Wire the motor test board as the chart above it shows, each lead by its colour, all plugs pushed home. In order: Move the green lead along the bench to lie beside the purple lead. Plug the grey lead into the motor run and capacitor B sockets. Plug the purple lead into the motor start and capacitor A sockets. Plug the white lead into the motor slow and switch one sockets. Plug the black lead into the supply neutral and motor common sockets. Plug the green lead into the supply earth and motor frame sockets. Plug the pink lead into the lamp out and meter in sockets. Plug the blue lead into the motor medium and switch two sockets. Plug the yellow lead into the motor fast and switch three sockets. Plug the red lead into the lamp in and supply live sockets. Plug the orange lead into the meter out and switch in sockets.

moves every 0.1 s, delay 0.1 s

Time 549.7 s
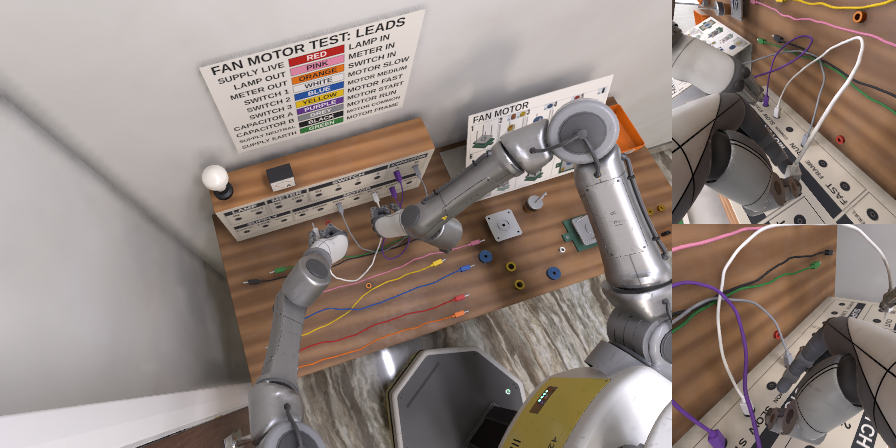C570 R527758357498563577410532472009t516533635i517570636m507547578r489543570e598648348 L482745337458563565409468472000t517462634i517439636m507451568r489454560e475663223

R539478501 L537501524t503470487
R542483506e537485502 L534503527t503470487
R540486507 L525506528t503470487
R532490506501501500500 L513508527500500500500t503470487
R521493504 L501509524t503470487
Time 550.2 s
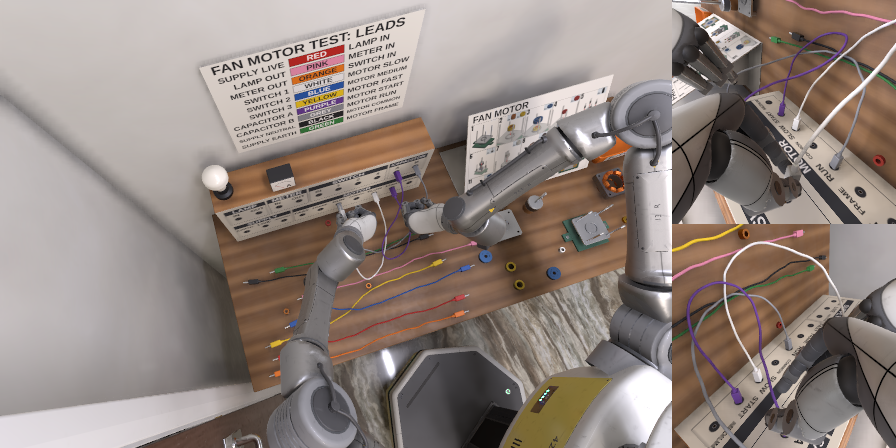C570 R547747357498563577410532471009t516533635i517569636m507547580r489543571e619638349 L499747350457563565410468472000t517462634i517439636m507451568r489454560e484663238

R512496502 L495508519t503470487
L495506513t503470487
L497503507t503470487
Lt503470487
Lt503470487
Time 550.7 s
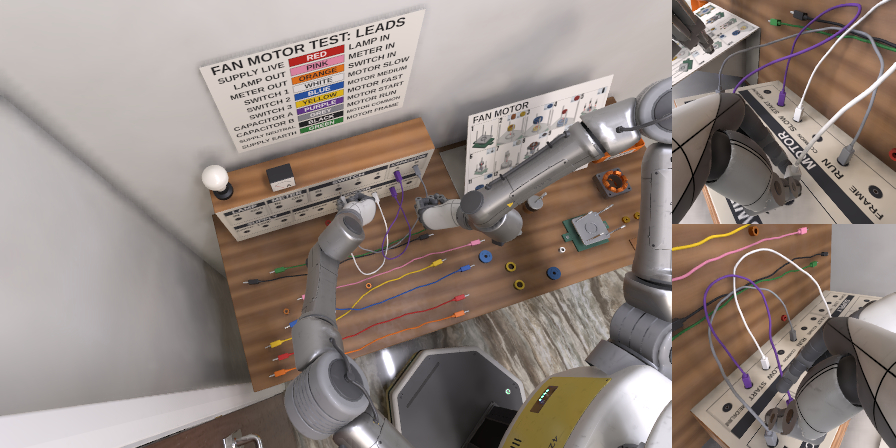C570 R553746358498563578409532472009t516533635i517569636m507547580r489543571e626637349 L498752360458564564409468472000t517462634i517439636m507451568r489454560e489670246

Lt503470487
Lt503470487
Lt503470487
R500499498 Lt503470487
Lt503470487
L500499497t503470487
Lt503470487
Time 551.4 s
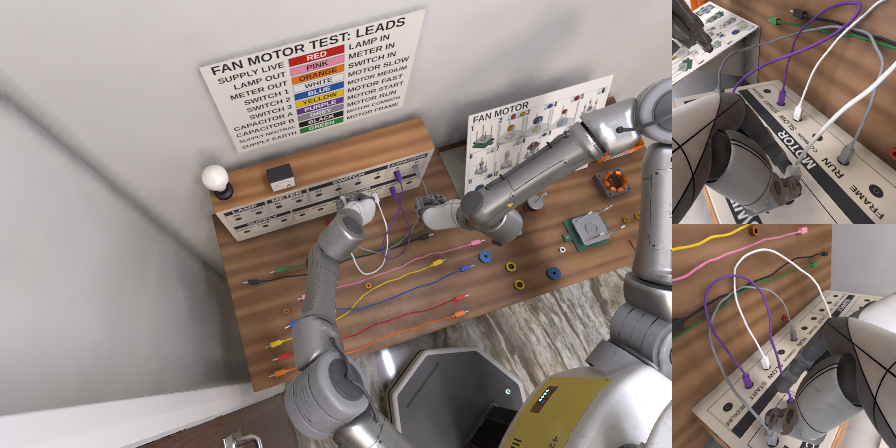C570 R553745358499563578409532472009t516533635i517569636m507547580r489543571e626637349 L498752360457563565410468472000t517462634i517439636m507451568r489454560e489670246

Lt503470487
Lt503470487
L500499499t503470487
L499499501t503470487
L499499502t503470487
L499499503t503470487
L499499503t503470487
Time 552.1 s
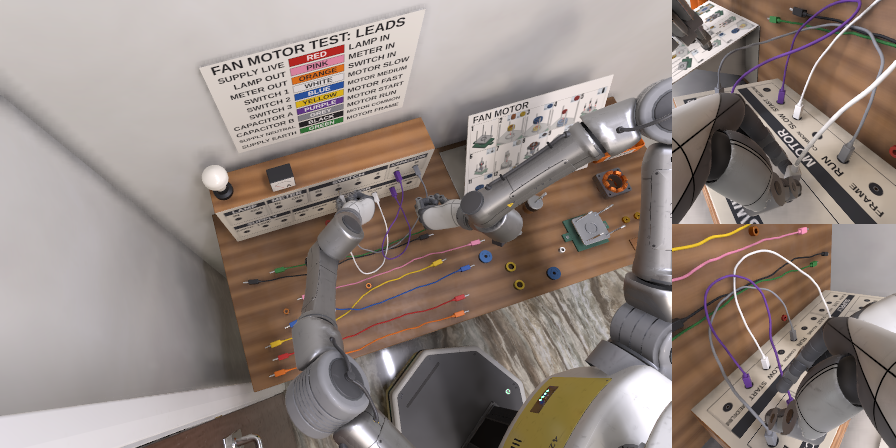C570 R553745358499563578409532472009t516533635i517569636m507547580r489543571e626637349 L498752361457563565410468472000t517462634i517439636m507451568r489454560e489670246

L499499503t503470487
L499499503t503470487
Lt503470487
Lt503470487
Lt503470487
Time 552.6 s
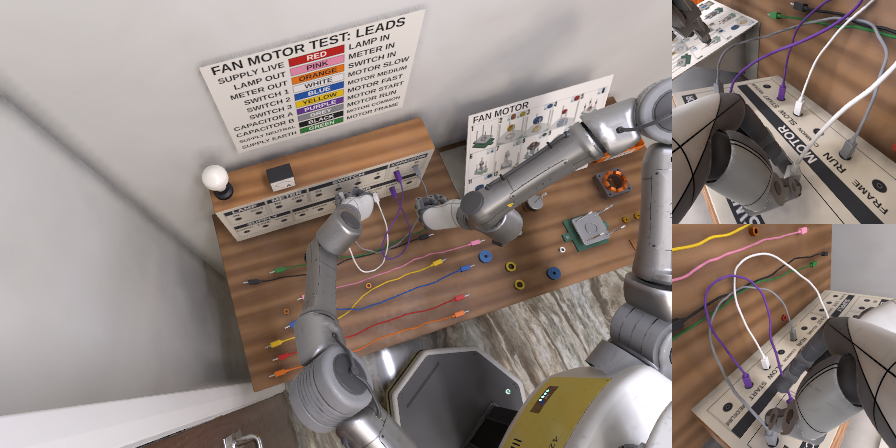C570 R553745358499563578409532472009t516533635i517569636m507547580r489543571e626637349 L497752363458563565410468472000t517462634i517439636m507451568r489454560e490672248

Lt503470487
L500499500t503471487
L499499503t502471488
L498499506t502471488
L497499507t502471488
L497499507t502471488
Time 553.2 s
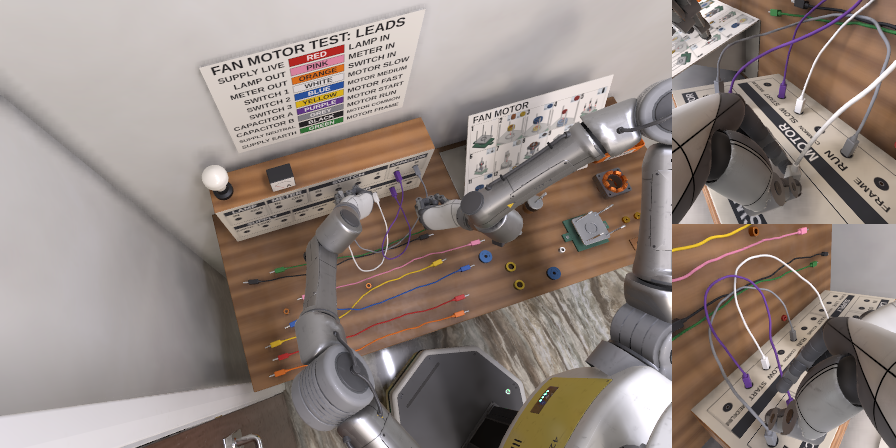C570 R553745358499563578409532472009t516533635i517569636m507547580r489543571e626637349 L497752365458563565410468472000t517462634i517439636m507451568r489454560e491673249

L497499507t502472488
L497500507t502472488
Lt502472488i505528486
Lt502472488
Lt502472488i505528486
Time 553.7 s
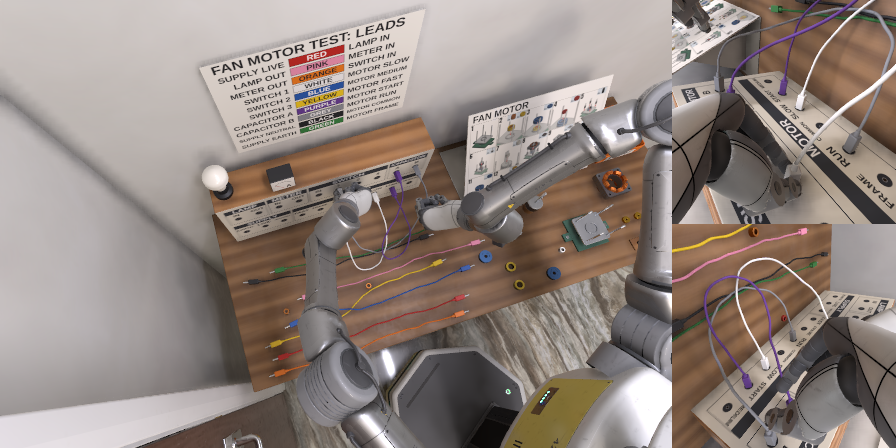C570 R553745357499563578409532472009t516533635i517569636m507547580r489543571e626637349 L496752366458564564409468472000t517462634i518439636m507451568r489454560e493674251

Lt502472488
Lt502478492i503522491
R501500498500502500500 L499499503t500492498i501508498
R501501496500504501500 L499499502t500500499i501500500
R501503493501507502500 L499499501t500501500i501499500
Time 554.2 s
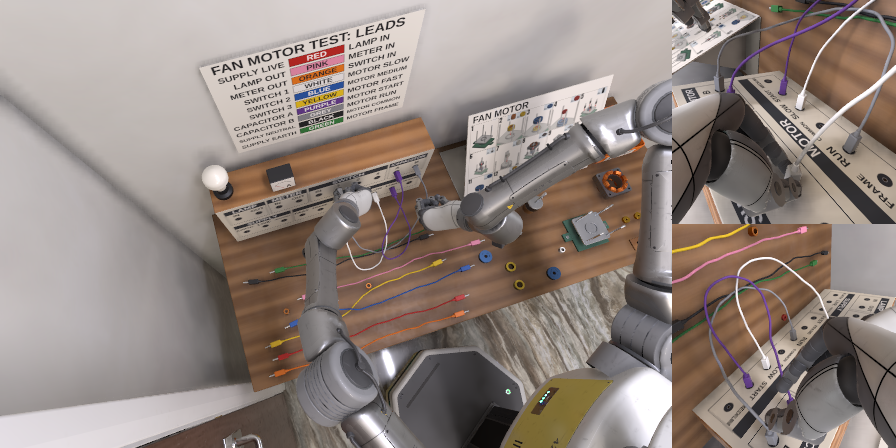C570 R553745357500563578409532474009t516533635i517569636m507547580r489543571e625637349 L496752366458564564410468472002t516462634i517438636m507451568r489454560e493674251

R502505490501511502500 L500498499
R503505486502514502500 L502496494t500501500i501499500
R503505483502515503500 L504494490500500500500t500502500i501497500
R503506483502515503500 L505492485t499505499i499494499m500501503r500501503
R503508485502516503500 L504491481500498500500t500503500m500501504r500502506
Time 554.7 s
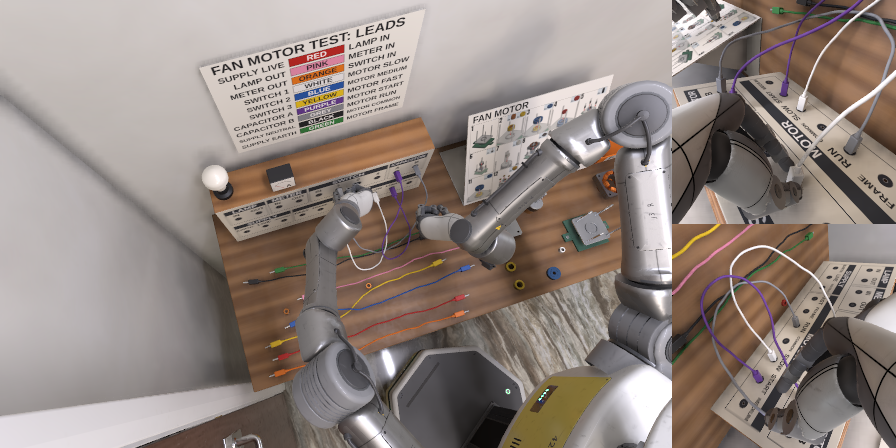C570 R555749351515562577404528497009t516533635i517569636m507547580r489543571e614641350 L497750365457563564410468472006t516465634i519435636m507451568r489454560e492672249

R503510487502516503500 L498493475501495499500m500500506r500503507
R502511489502516503500 L490495470502491498500i499499500m500501507r500501506
R501513490502516503500 L481499467503488498500m500499504r500500505
R500514491503516503500 L474502466503485497500i499501500m500500502r500500503
R500515493503516503500 L470504466503484497500m500500502r500500502
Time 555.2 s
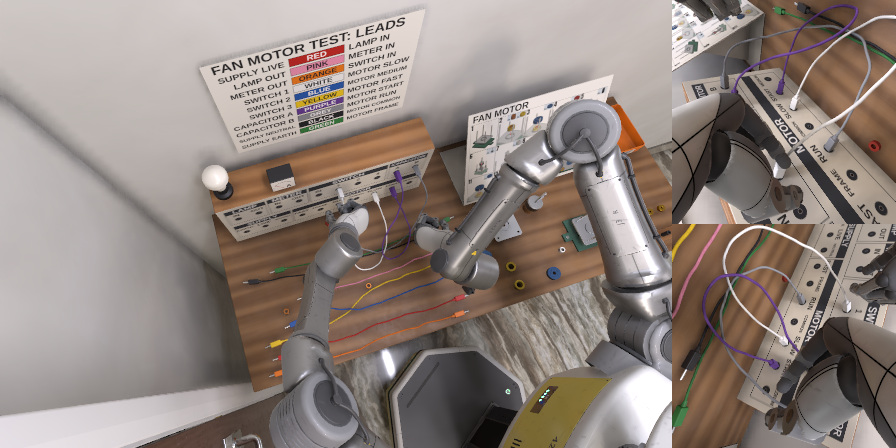C570 R556755346535561571406522527009t516533635i517569636m507547580r489543571e597650348 L491748350449562559414471457011t516468634i517430635m507452576r489456570e484664238

R501515493502516503500 L469504466504483498500m500500502
R501515493502515503500 L470504466504483498500m500500502
R501514494502515503500 L470504467504483497500m500500502
R502514494502516503500 L469506469504483497500e488506479
R502515494502516503500 L468509472503483498500e490508483
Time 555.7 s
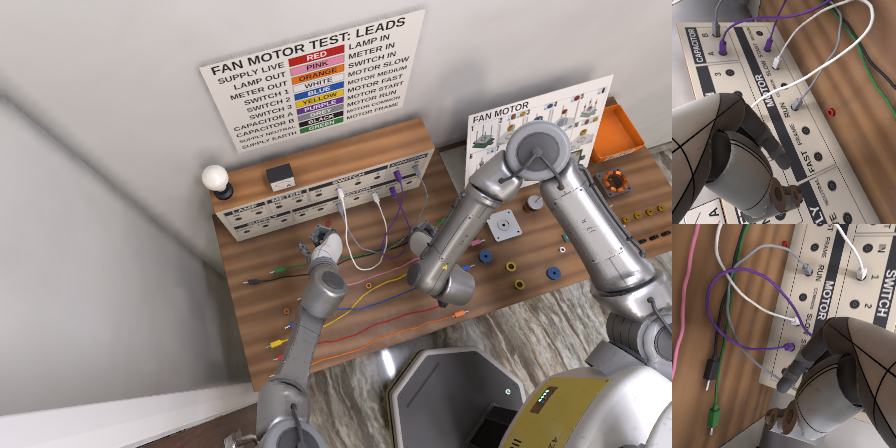C570 R557764342551561561418515555009t516533635i517569636m507547580r489543571e584662347 L472751332436562545431480430010t516468634i516431635m507452579r489456571e474664222

R501515495502516503500 L466513478503483498500m500501501e490516486
R501514495501516503500 L465517483504483498500e491521490
R501514497501515503500 L463519487504483498500
R501514498502515503500 L462521490504483498500
R501514499502516504500e490514495 L462522490504483498500
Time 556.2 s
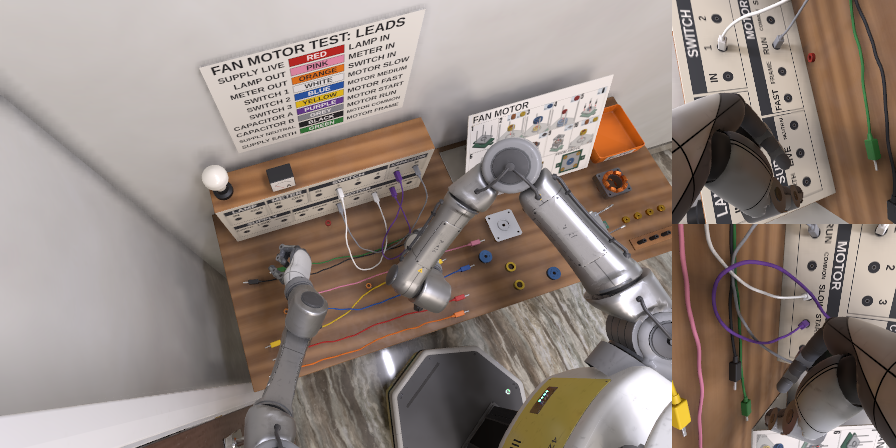C570 R558772339564562545437509578009t516533635i517569636m507547580r489543571e577674346 L452760322427563527457488411009t516468634i516431635m507453580r489456571e469672215

R501514500502516504500e488509492 L464522491504483498500
R500512501502516503500e492511495 L469524492504483498500
R500512501501515503500 L476526494504483498500
R501511501501513503500 L485527497504485498500
R501509501501512503500 L493525500503487499500e505527516
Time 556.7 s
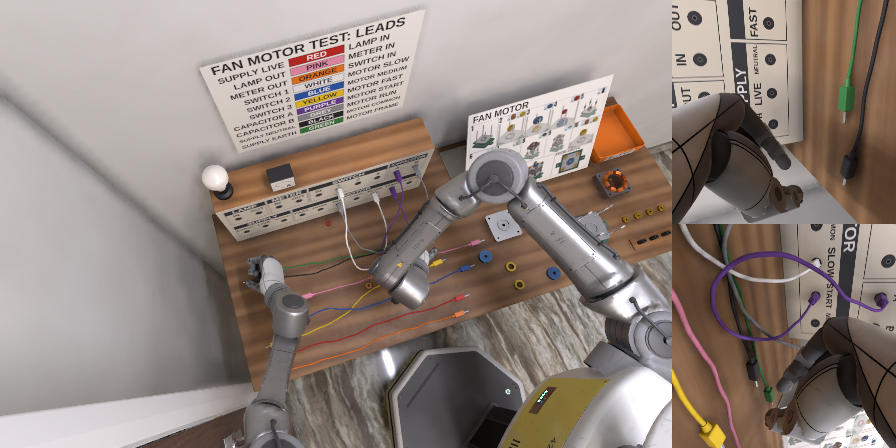C570 R558780339571565526463503593009t516533635i517569636m507547580r489543571e573682344 L434774317425566507487497401009t516468634i516431635m507453580r489456571e467687215

R501507501501509502500 L498519500502490500500e506519516
R501504500501505501500e496503497 L502512501501494500500
R502502499e496501497 L503506501
Re498500498 L501500500501499500500
hold
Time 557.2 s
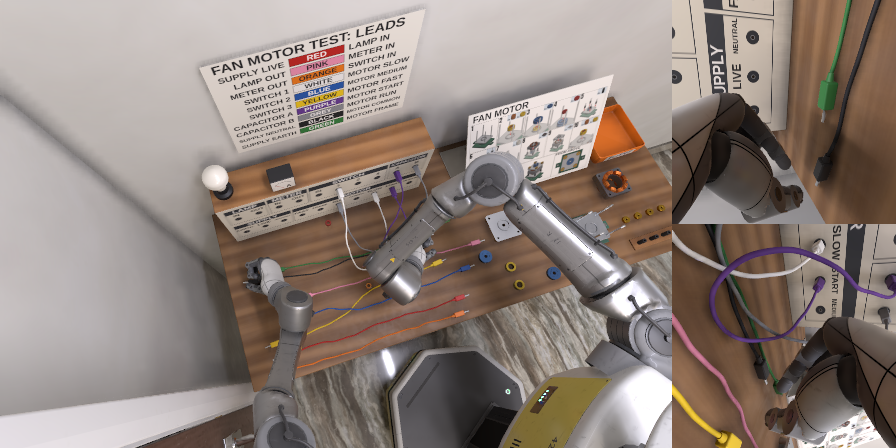C570 R558783339572567519474500596009t516533635i517569636m507547580r489543571e572685344 L432782317426567499500499400009t516468634i516431635m507453580r489456571e469695220

hold
hold
L502499499
R501500500
hold
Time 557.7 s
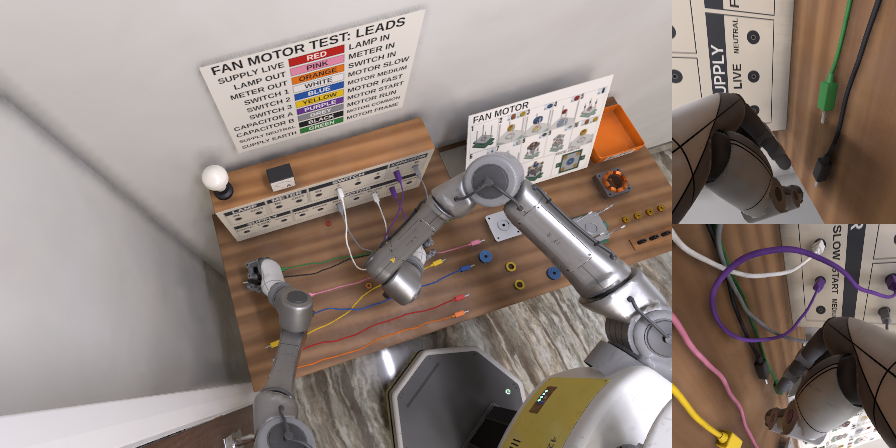C570 R558783339572567519474500596009t516533635i517569636m507547580r489543571e572685343 L433783317426567500501500400009t516468634i516431635m507453580r489456571e469695220

hold
R501499500
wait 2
R499499506 L501500500
R497498513500500501500 L502501500
R496498517 L502503500500499500500
R496499517 L503504500500498500500
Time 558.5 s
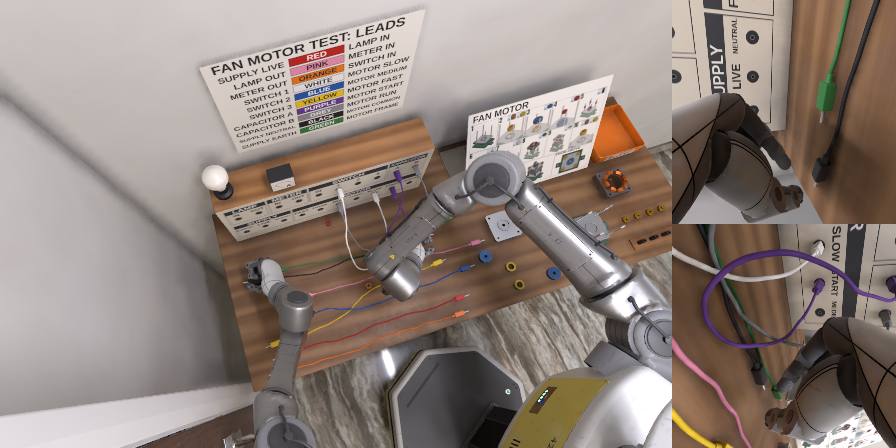C570 R557783341572567519474500596009t516533635i517569636m507547580r489543571e573684344 L433783317426567500501500400009t516468634i516431635m507453580r489456571e469696220

R497502513 L503506500500497500500
R499505506501501500500 L503506499
R500508502501502500500 L503506499500499501500
R500509500 L502506499500499501500
R501509499500500501500 L501506499
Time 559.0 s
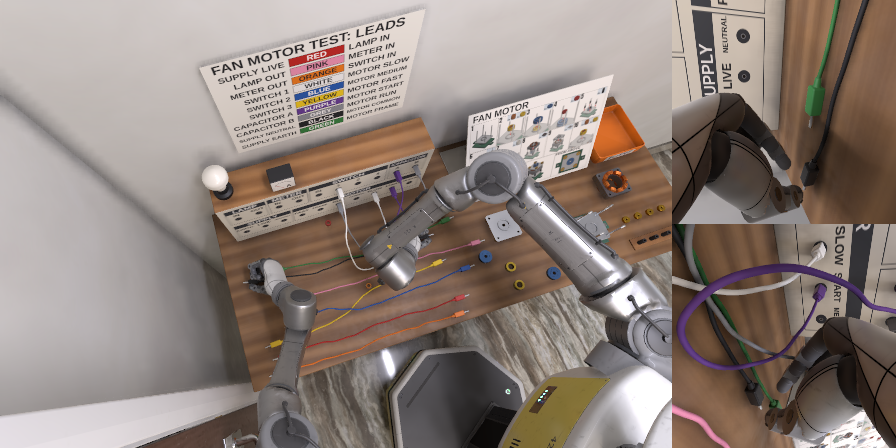C570 R556784348572567519475500597009t516533635i517569636m507547580r489543571e574686345 L434786317426567497504500400009t516468634i516431635m507453580r489456571e470699222

R502509499 L501506500
R501508499 L501506500
R500507499 L501506499
R501506499 L501504499
R501504499 L501502499
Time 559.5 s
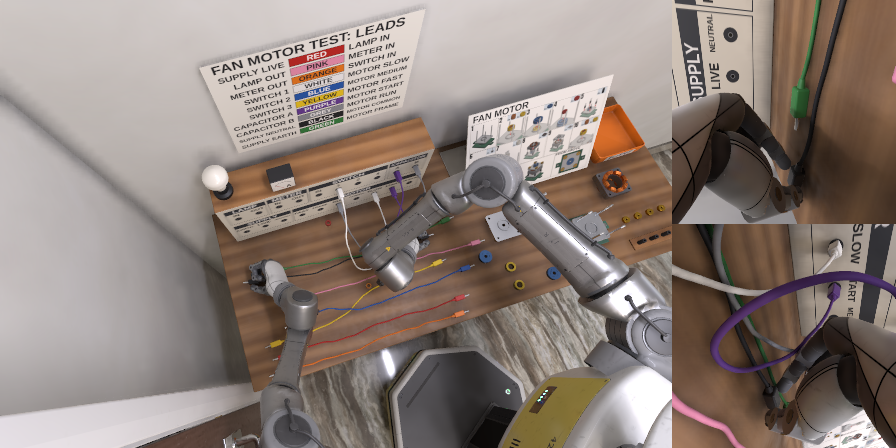C570 R556790348572567518475500597009t516533635i517569636m507547580r489543571e573690345 L434790317426567496505500400009t516468634i516431635m507453580r489456571e470702222

R501502500
Ri500499500
hold
Ri500499500
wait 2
L502499500
L502499501
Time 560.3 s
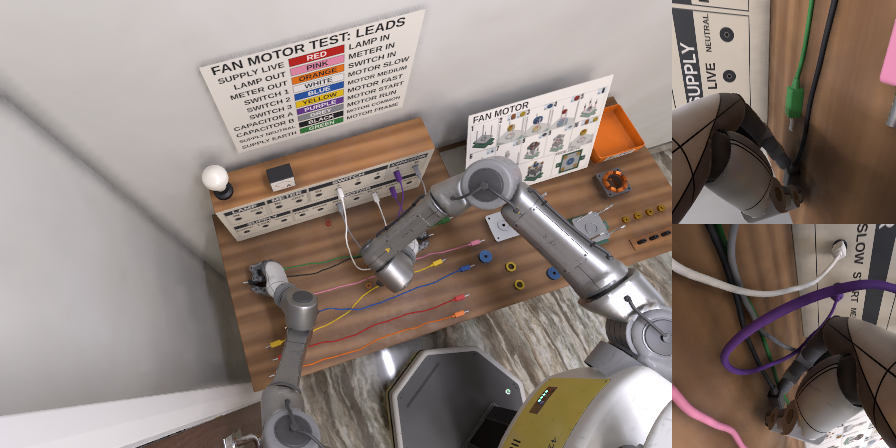C570 R555791348572567519475499597008t516533635i516569636m507547580r489543571e573690344 L434791317426567496505500400009t516468634i516431635m507453580r489456571e471703223

Ri500499500
Ri500498499
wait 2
Rt500503500i500498500 L501498499t500498500i500501500
Rt501506500i500496500 Lt501495500i501504500
Rt501506500
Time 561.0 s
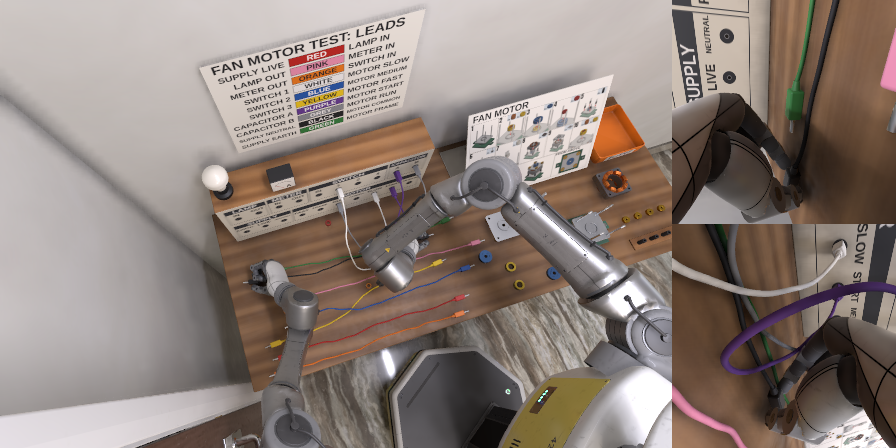C570 R555791348572567519475499597008t516533635i516569635m507547580r489543571e573690344 L434791317426567496505500400009t516468634i516431635m507453580r489456571e471703223

Rt501506500i501494500 Lt501496500i500504500
R502501499t501505500i501494500 Lt501496500i500504500
Rt501505500i501493500 Lt501496500i500504500
Rt501507498i502490497 Lt501495498i501505498
Rt502519493i504478492m500500497r500500498 Lt502484494i503515494m500500497r500500497
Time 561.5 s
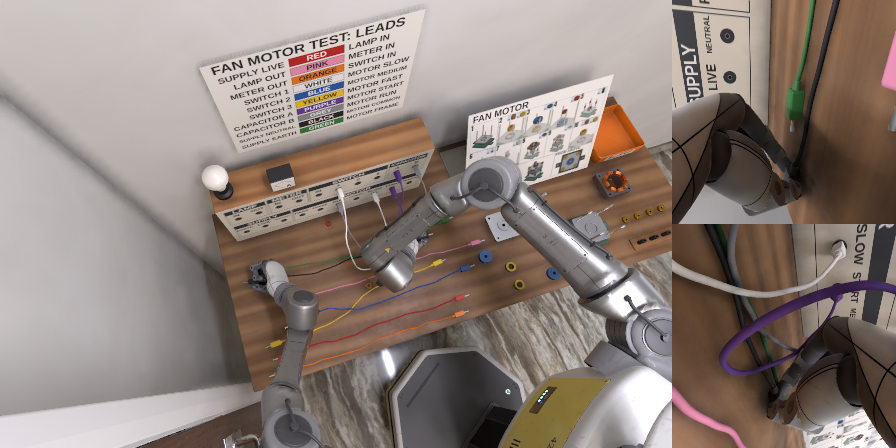C570 R555791348572567519475499597000t517541635i516567637m507547580r489543571e573690344 L434791317425567496505500400002t516462635i517436636m507453580r489456571e471703223

Rt504530487i506468486r500500497 Lt503474489i505525488
Rt504532486i506467485m500500496r500500497 Lt503472488i505526488m500500496r500500497
Rt504532485m500500497r500500497 Lt503473488i505526488m500500497r500500497
Rt504532485m500500497r500500497 Lt503473488i505526488m500500497r500500497
Rt504532485m500500497r500500497 L501498500t502473489m500500497r500500497
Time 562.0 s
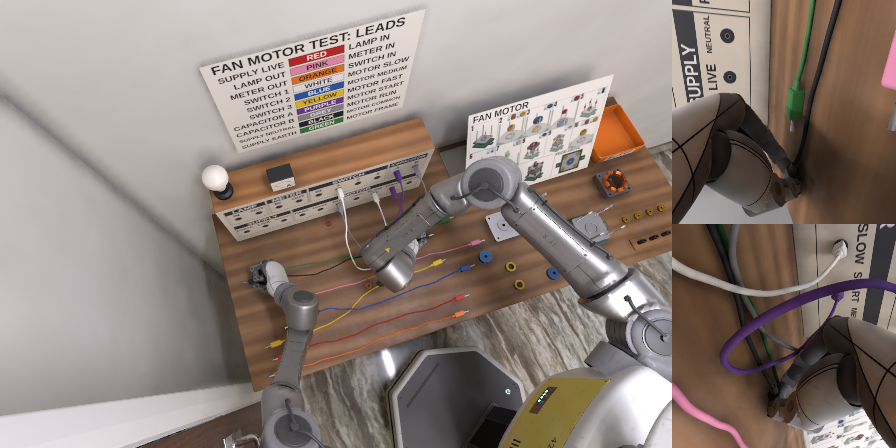C570 R555791348572567518475500597000t517542635i517564636m507547576r489543567e573690344 L434791317425567496505500400000t517460634i517438635m507453576r489456567e471703223

R502499499500498500500t504532486m500500497r500501497 L502495500t502474489m500500497r500499497
R502496497499496499500t504532486m500500497r500501497 L502490500t503473488m500500497r500499497
R501491495499492498500t503529488i505470487m500500497r500501497 L503482500t503473488m500500497r500499497e500486502
R501487493499489498500t502520492i504478492m500500497r500501497 L504474500500502500500t503473488m500500497e499478502
R502483491499487498500t502516494i503482494m500500497 L507469500499505501500t503474488m500500497r500499498e498475497
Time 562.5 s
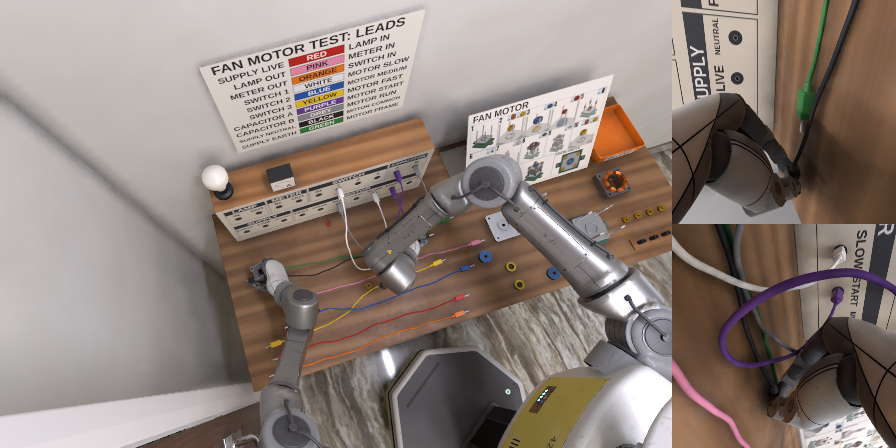C570 R556790347572567521471501596000t517542635i517564636m507547572r489544563e573688344 L434789317425567496505500400000t517460634i518438635m507453572r489455563e470699222

R502481490499485497500t502516495m500501497r500501499 L508467501498508501500t503474488m500499498
R500479490498484497500t502516495r499502499 L509466502497512501500t503474489r500498499
R499478489498484497500t502516495i501482494 L509465502496515502500t503474489i505527487m500499499
R499476487498485496500t502516494 L510466502496516502500t502474489
R499474487499485496500t502517494 L510467502496517502500t502474489e500473492
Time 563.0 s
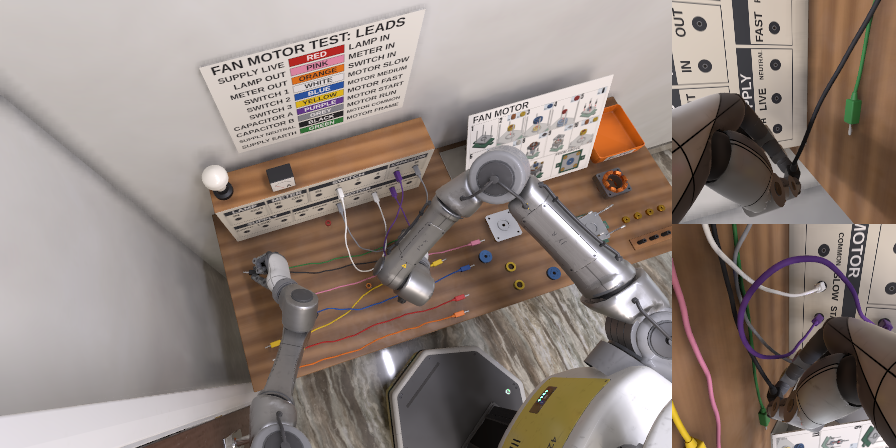C570 R555779343565564540443506582000t517541635i518565637m507548568r489547560e572677342 L439770319424564508486496401000t517460633i517437635m507452568r489453560e468684218

R498473487499484497500t502517494 L512467503496517502500t502474489
R498473488498484497500t501516494 L514468503496517502500t502474489
R497474489498484496500t501516494 L517471504496517502500t502474489
R494475492498484496500t501516494 L519473505496517502500t502474489
R489476496498485497500t501516495 L520479506496518502500t502474489
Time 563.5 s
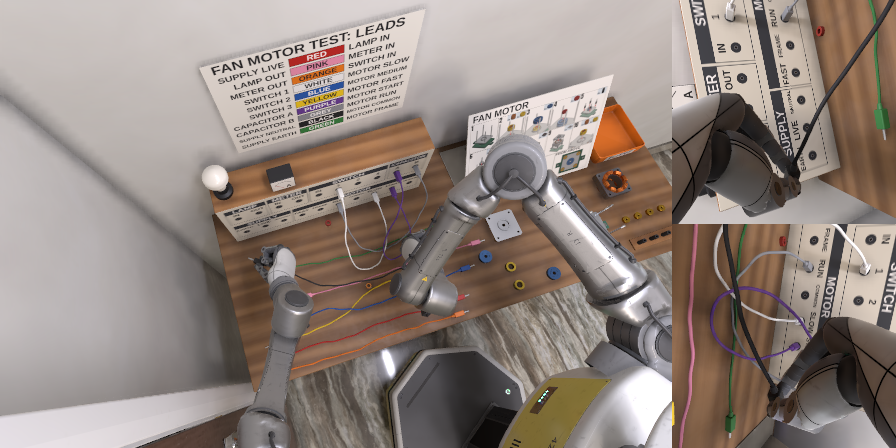C570 R553765337554561557422513561000t517541635i517565637m507548568r488547560e573662339 L446752321426562527456487411000t517460633i517438635m507452568r489453560e468669212

R486478499498485497500t501518494i504480493 L519487506496518502500t502474489
R484480501498484497500t501521492i504477491 L516499508496517502500t502474489
R482480504498484497500t501524491i504474490 L513510510496517503500t502474489
R481480505498484497500t502527489i504472488 L511521511496517503500t502474489
R481481505498484497500t502529487i504469486 L509528511496517502500t502474489
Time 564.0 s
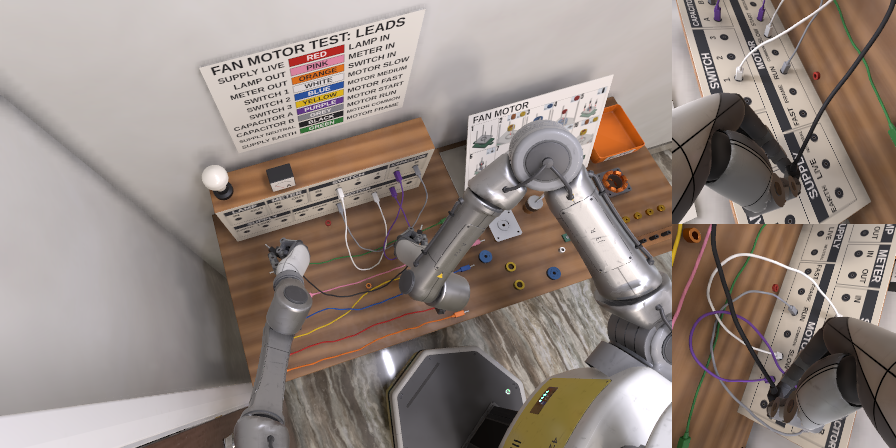C570 R545754337541561568409520537000t517541635i517565637m507548568r488547560e580649338 L454748325434561544433479429000t517460633i517438635m507452568r489453560e469667212

R481483505498484497500t503532485i503467484 L509530511496518502500t502474489
R480484506498484497500t503532485 L508530511497517502500t502474489
R479489506498484497500t503532485i505467484 L508529512497516502500t502474489
R478494507498484498500t503532485 L507527514497515502500t502474489
R477499509498484498500t502532485 L503525518497512502500t502474489
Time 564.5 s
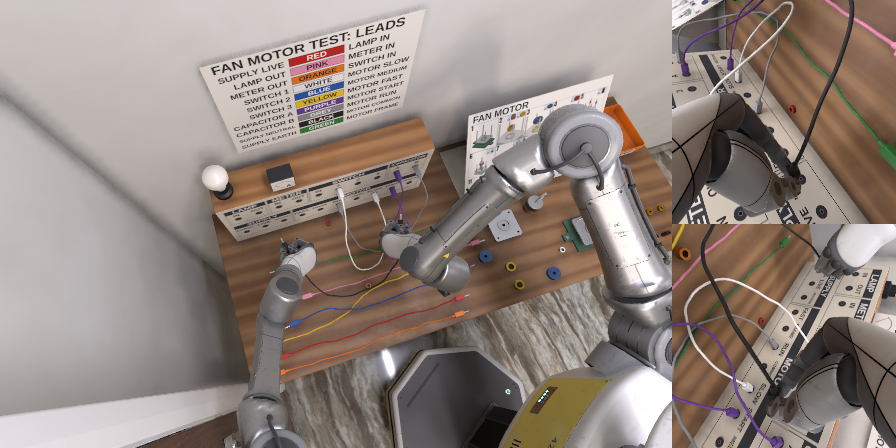C570 R531745341521561576404528504000t517542635i517564636m507548568r488547560e589641339 L460765333450562560414471458000t517460633i517438635m507452568r489453560e468684218

R477502510497484497500t502532485 L499522521498508501500t502474489
R479503509497486497500t502531485 L496517522499505501500t502474489
R482502507498488499500t502531485 L495511522t502474489
R487501504499491500500t502531486 L496507516t502474489
R493500502499494499500t502531486 L498503510t502474489
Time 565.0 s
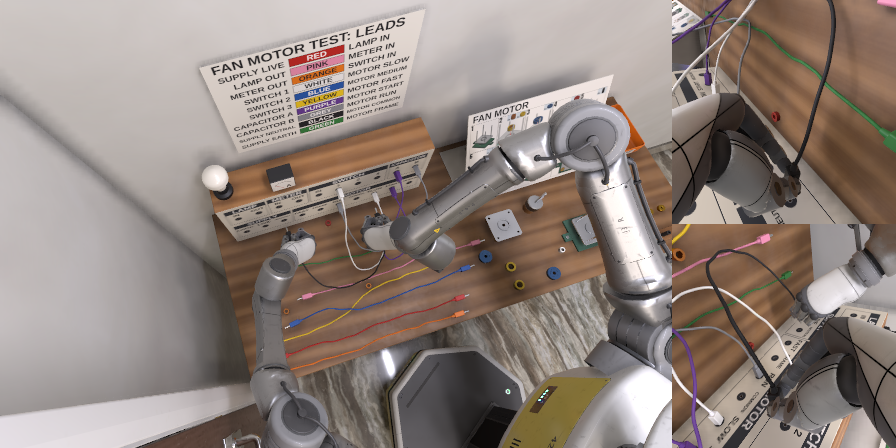C570 R518745346503563577408532477000t517542635i517564636m507548568r488547560e592641341 L460776345458564565409468473000t517460633i517438635m507452568r489453560e475698231

R497500501t501528488i506470486 Lt502474489
Rt500520492i504478491m500501499 L501499500t501474489
R501500499500500501500t499516495i503482494 Lt501474489
Rt499516495 Lt501474489
Rt499517494m500500501 Lt501474489
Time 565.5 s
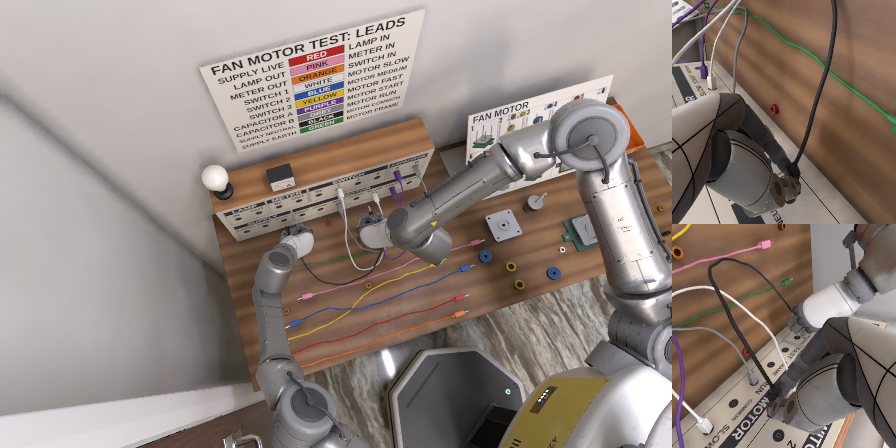C570 R516746347499564577410532472000t517541635i517564636m507549567r488547560e593642342 L459778348457563565410467472000t517460633i517438635m507452568r489453560e477701234

R501499499t499517494 Lt501474489
Rt499517494 L501499498t501474489
Rt498517494 Lt501474489
R501499498t498517494 Lt501474489
Rt498517494 Lt501474489
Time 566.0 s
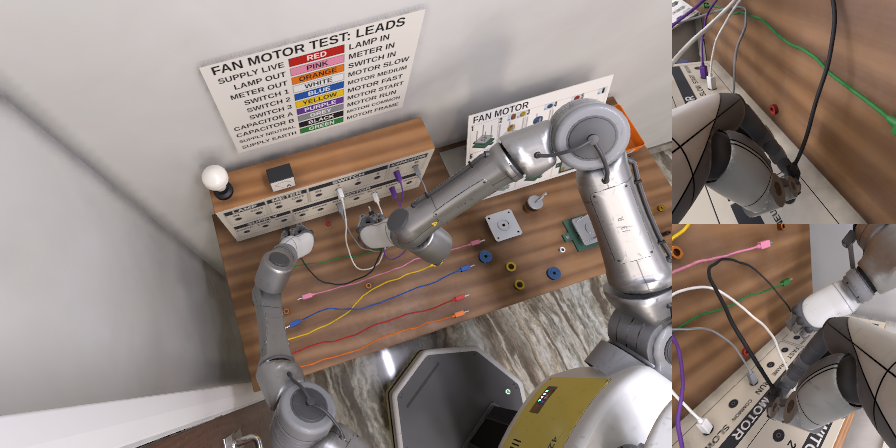C570 R516746347499564577410532472000t517541635i517564637m507549568r488547560e593642342 L459778348457563565410467472000t517460633i517438635m507452568r489453560e477701234

Rt498517494 Lt501474489
Rt498517494 Lt501474489
Rt498517494 Lt501474489
Rt497517494 L501499499t501474489
Rt497517494 L500500500t501474489
Rt497517494 L500501500t501474489
Rt497517494 L500501500t501474489
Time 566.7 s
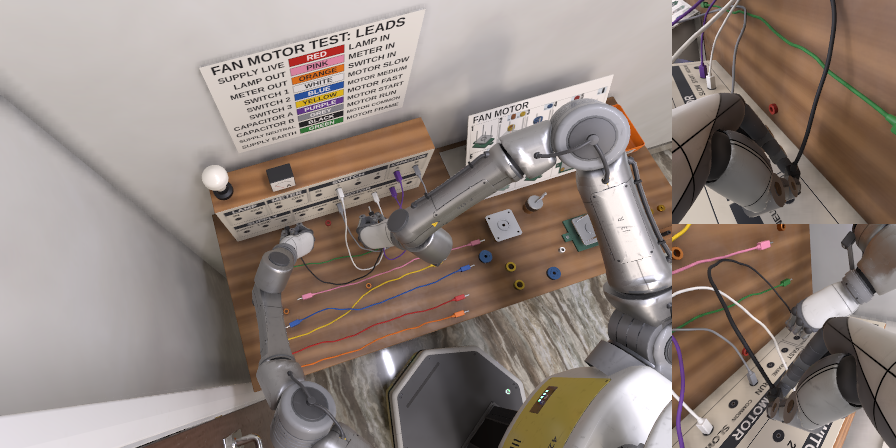C570 R516746347499564577410532472000t517541635i517564637m507549568r488547560e593642342 L459778348457563565410467472000t517460633i517438635m507452568r489453560e477701234

Rt497517494 L500500501t501474489
Rt497517494 L500499502t501474489
Rt497517494 L499498503t501474489
Rt496517494 L499498504t501474489
Rt496517494 L500499503t501474489
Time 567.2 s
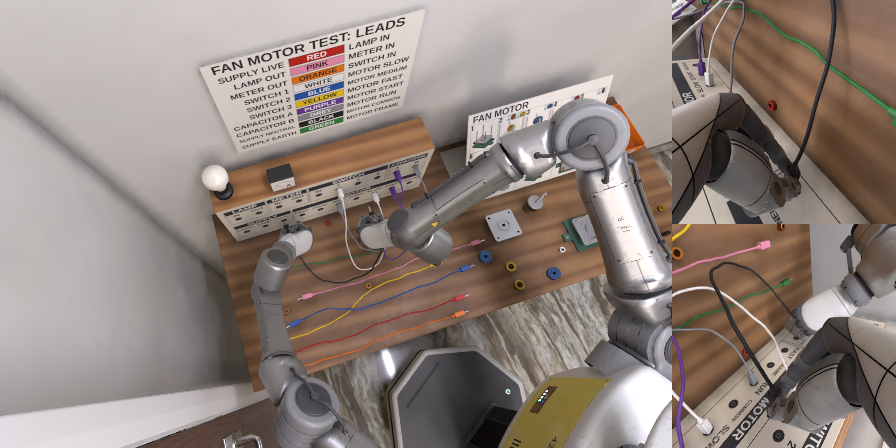C570 R516746347499564577410532472000t517541635i517564637m507549568r488547560e593642342 L458778350457563565410467472000t517460633i517438635m507452568r489453560e478703236

Rt496517494 Lt501474489
Rt496517494 Lt501474489
Rt496517494 Lt501474489
Rt496517494 Lt501474489
Rt496517494 Lt501474489i505527487
Rt496517494 Lt501474489
Rt496517494 Lt501474489
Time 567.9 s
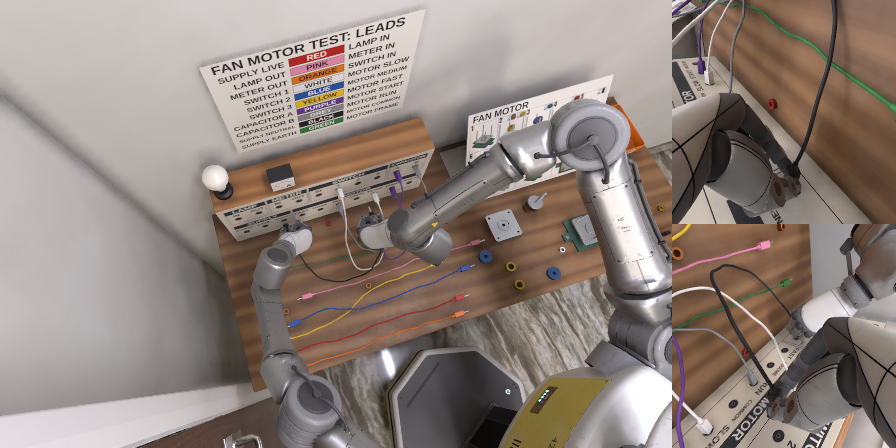C570 R516746347499564577410532472000t517541635i517564637m507549568r488547560e593642342 L458778351457563565410467472000t517460633i518438635m507452568r489453560e479703237

Rt496517494 Lt501474489
Rt496517494 Lt501474489
Rt496517494 Lt501474489
Rt496517494 Lt501474489
Rt496517494 Lt501474489
Rt496517494 Lt501474489
Rt496517494 Lt501474489
Rt496517494 L501499501t501475489
Rt496517494 L499499505t501475489
Rt496517494 L498499508t501475489
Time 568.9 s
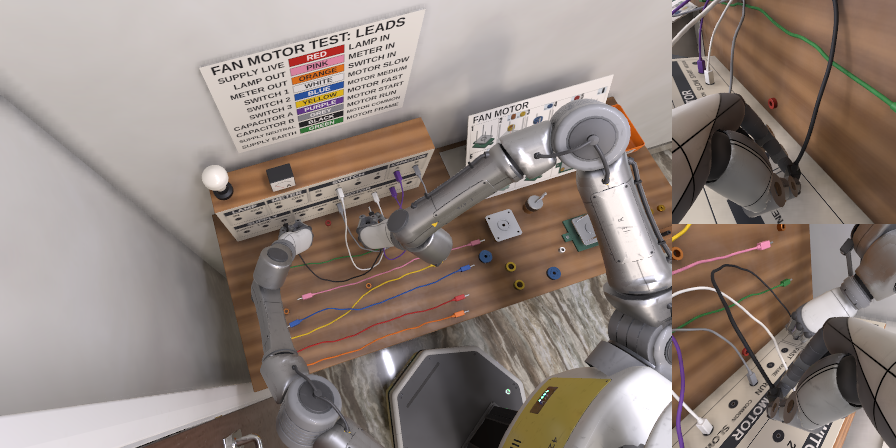C570 R516746347499564577410532472000t517541635i517564637m507549568r488547560e593642342 L457778351457563565410467472000t517460633i518438635m507452568r489453560e480703237

Rt496517494 L499500508t501475490
Rt496517494 L498500508t501475490i504526488
Rt496517494 L499500508t501475490
Rt496517494 L499500506t501475490
Rt496517494 Lt503474489i505524489
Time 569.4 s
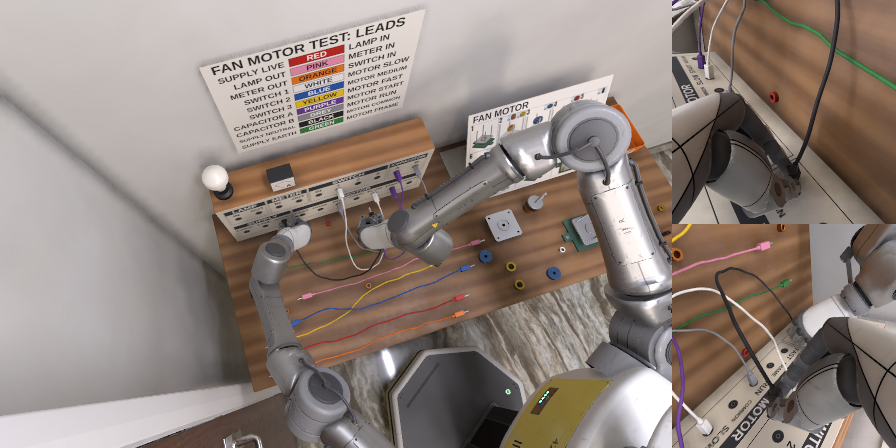C570 R516746346499564577410532472000t517541635i517564637m507549568r488547560e593642342 L457778354457564564410468472000t517461633i517438634m507452568r489453560e483706241

Rt496517494 Lt503474489
Rt496517494 Lt503474489
Rt496517494 Lt503474489
Rt496517494 Lt502481493i503518493
R500500502t496517494 L500500503t501495498i501505498
R499500504t496517494 L500500502t500501500i500499500
R498503507t496517494 L501499501500500500500
R498508510t496517494 L503499498t500501500
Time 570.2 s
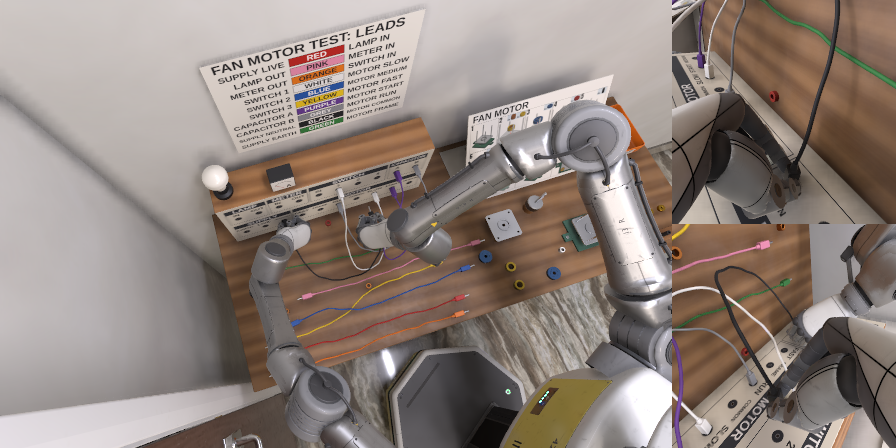C570 R515746347499564577410532472000t517541635i517564637m507549568r488547560e593642342 L456778354457563565410467472002t517462633i517437635m507452568r489453560e483707242

R497514512t496517494 L504496493i500499500
R496521512t496517494 L505493489t500501500i500497500
R496529512t496517494 L508488484t500501499i500498500
R496533511t496520493i504478492 L509483480
R497535510t496523491i504476490 L509475476t499502500i499499500m500500502r500502504
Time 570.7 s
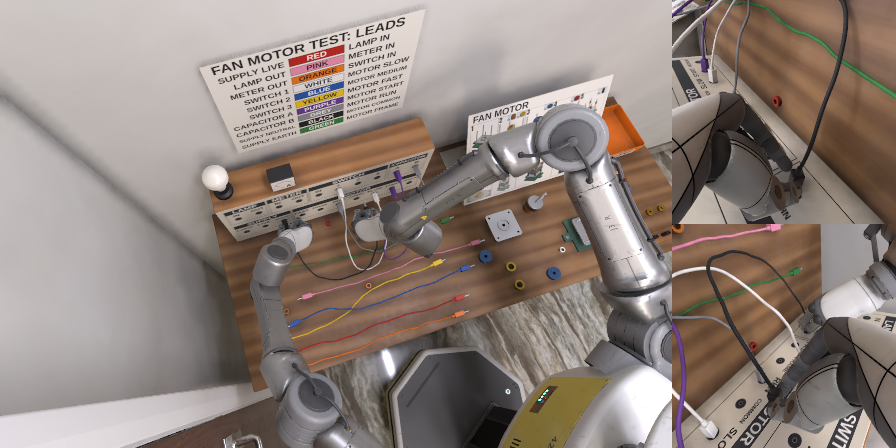C570 R513756354499564577410532472000t517541635i517564637m507549568r488547560e590650345 L458776351457563564410467472005t516464634i517434635m507452568r489453560e479701237

R497534510t497526489i505473488 L509467474i499498501m499501508r500501505
R497530510t497529488i505470487 L509459473m499501506r500501506
R497525510t498532486i506468485 L507456473t500501501m500503506r500501506
R498519510t498533485i506467484 L505458476i500499500m500502504
R498513509t504533485i505468484 L504464480m500501504r500502504
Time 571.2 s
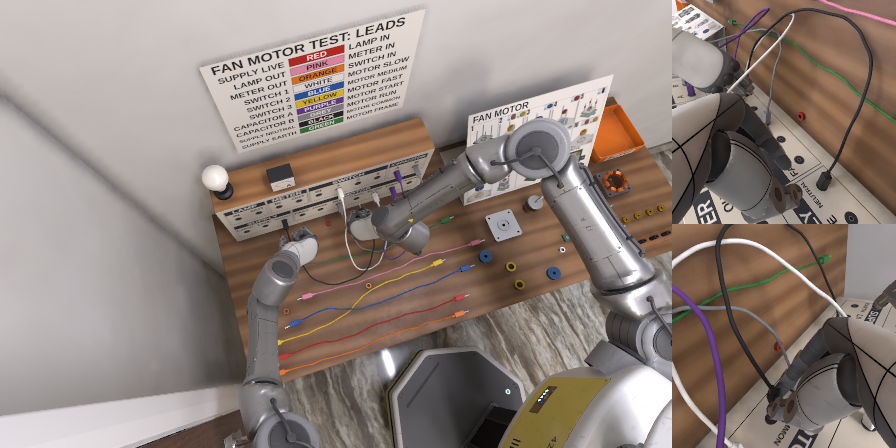C570 R511774361499564577410533472000t517541635i518564637m507549568r488547560e585665348 L462757337457563565410467472008t516467634i516432636m507453575r489455567e470680221

R498507507t503529488i504472487 L503474485
R499503504t502521492i503480492m500500499 L502484490
R500501502t502517494i503483494 L502492495m500499501
Rt502517494 L501497498i500501500m500499501
Rt502517494i503483494 Lm500499501
